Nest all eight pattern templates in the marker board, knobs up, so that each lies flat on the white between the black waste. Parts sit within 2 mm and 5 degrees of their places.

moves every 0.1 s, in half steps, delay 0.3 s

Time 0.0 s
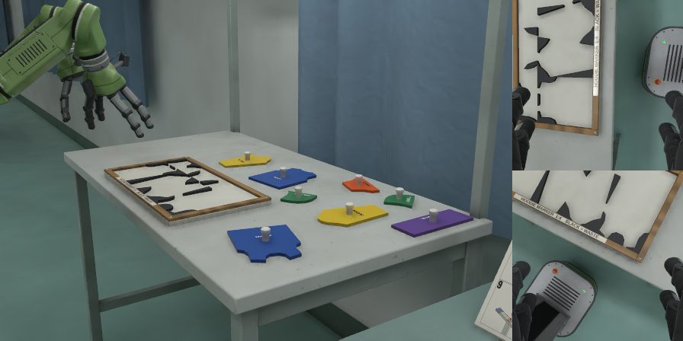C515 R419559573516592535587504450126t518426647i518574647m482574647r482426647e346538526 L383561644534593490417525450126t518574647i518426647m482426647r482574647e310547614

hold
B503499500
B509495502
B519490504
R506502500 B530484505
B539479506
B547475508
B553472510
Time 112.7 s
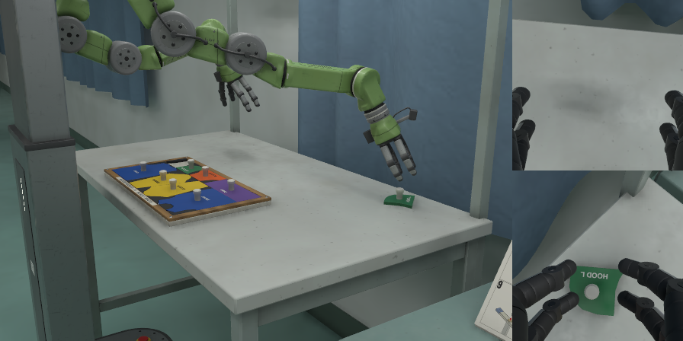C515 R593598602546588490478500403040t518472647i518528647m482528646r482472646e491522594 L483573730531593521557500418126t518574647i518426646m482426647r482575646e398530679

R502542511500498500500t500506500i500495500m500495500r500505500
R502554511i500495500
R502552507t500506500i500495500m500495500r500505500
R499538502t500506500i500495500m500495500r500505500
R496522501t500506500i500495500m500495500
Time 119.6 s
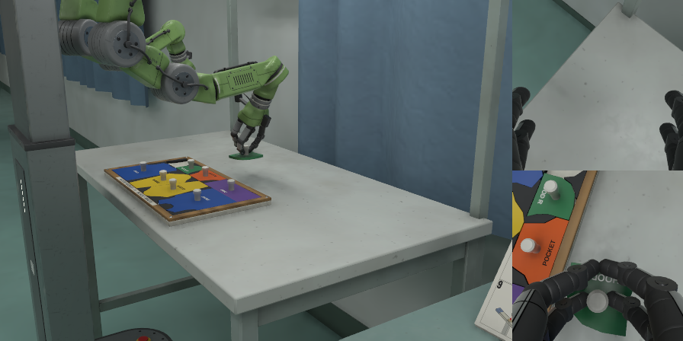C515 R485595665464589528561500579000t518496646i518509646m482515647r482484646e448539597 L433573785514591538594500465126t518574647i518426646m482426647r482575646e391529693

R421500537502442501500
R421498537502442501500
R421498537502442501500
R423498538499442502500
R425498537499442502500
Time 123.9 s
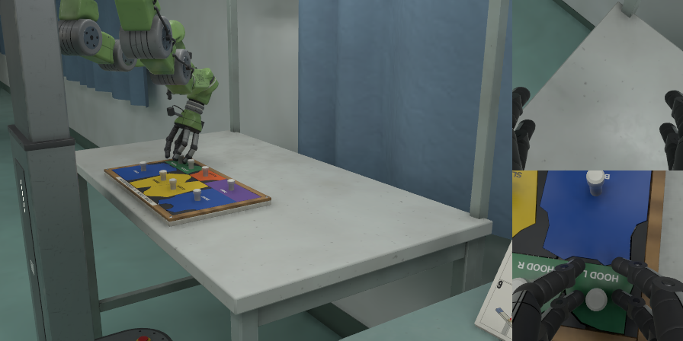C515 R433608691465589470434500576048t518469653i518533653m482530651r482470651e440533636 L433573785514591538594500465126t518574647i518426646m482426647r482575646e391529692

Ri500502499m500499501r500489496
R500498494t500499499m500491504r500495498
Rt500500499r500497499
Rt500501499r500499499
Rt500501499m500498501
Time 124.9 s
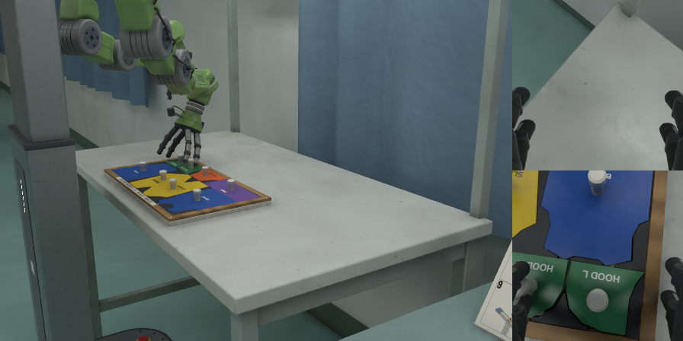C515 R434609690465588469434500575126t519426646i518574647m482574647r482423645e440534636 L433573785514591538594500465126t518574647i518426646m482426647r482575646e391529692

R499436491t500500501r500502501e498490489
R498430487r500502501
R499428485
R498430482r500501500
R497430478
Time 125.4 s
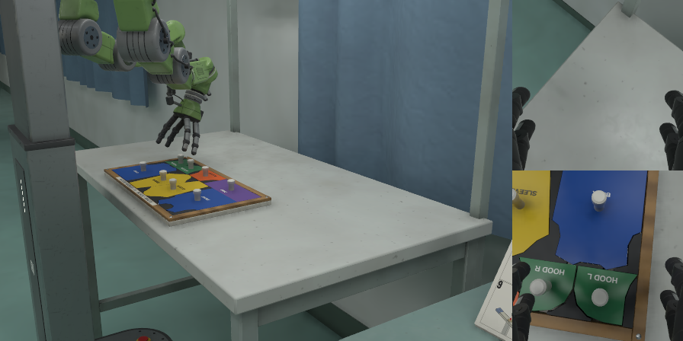C515 R433598689465589470435500576126t518426646i518574647m482574647r482425646e440532633 L433573785514591538594500465126t518574647i518426646m482426647r482575646e391529692

R498434476
R499440474
R498448476
R499458480
R498472487
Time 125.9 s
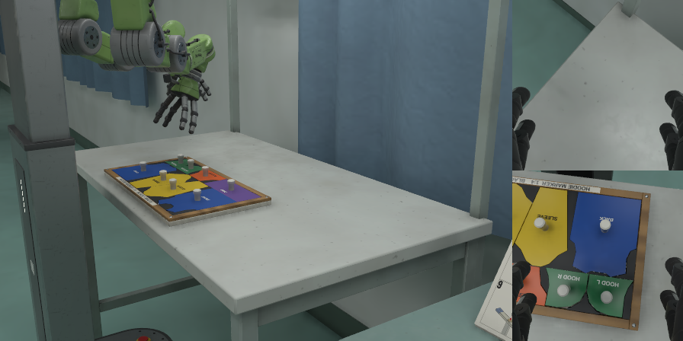C515 R433580684465589470435500576126t518426647i518574647m482574647r482426647e439524628 L433573785514591538594500465126t518574647i518426646m482426647r482575646e391529692

hold
Re501476503 Le501502503
hold
hold
hold
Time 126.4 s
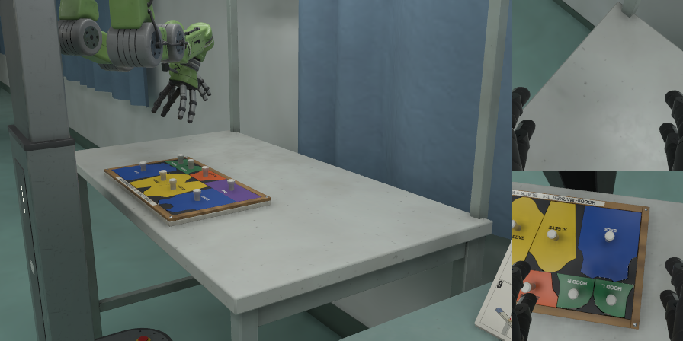C515 R433573681465589469435500576126t518426647i518574647m482574647r482426647e438517625 L433573785514591538594500465126t518574647i518426646m482426647r482575646e391529692

hold
hold
hold
hold
hold
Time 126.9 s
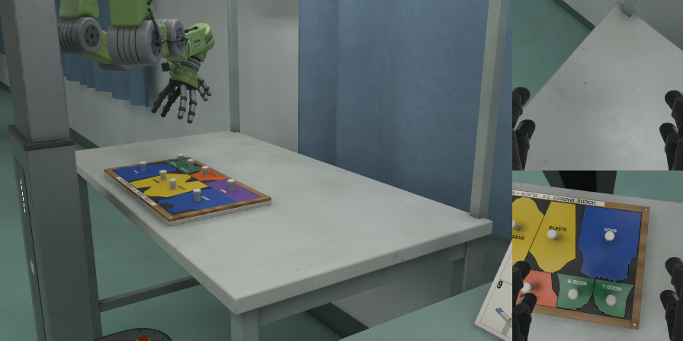C515 R433573681465589469434500576126t518426647i518574647m482574647r482426647e438514625 L433573785514591538594500465126t518574647i518426646m482426647r482575646e391529692

hold
hold
hold
hold
hold
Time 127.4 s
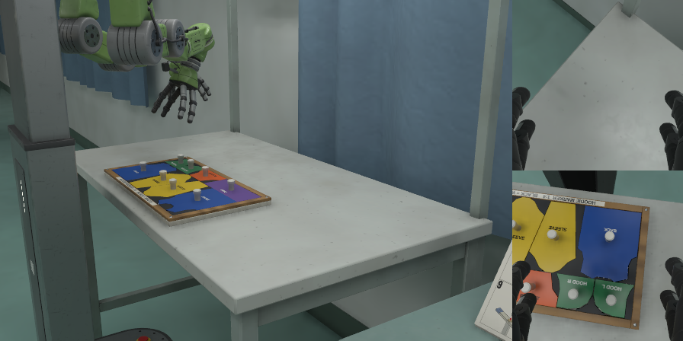C515 R433573681465588469434500576126t518426647i518574647m482574647r482426647e438514625 L433573785514591538594500465126t518574647i518426646m482426647r482575646e391529692

done
